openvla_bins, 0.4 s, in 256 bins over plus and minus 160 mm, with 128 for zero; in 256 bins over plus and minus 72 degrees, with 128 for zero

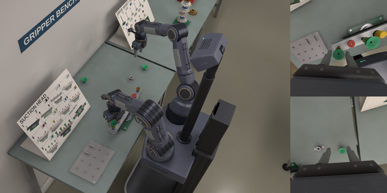R -46 -293 2085, -11 62 78, 56 -61 56, 52. L -171 143 1695, -11 62 78, 78 -43 46, 45. Base. Camera 1571, 12 -62 -77

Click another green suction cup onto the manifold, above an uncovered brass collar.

139 140 137 128 129 129 121 129 121 117 128 127 126 105 128 128 128
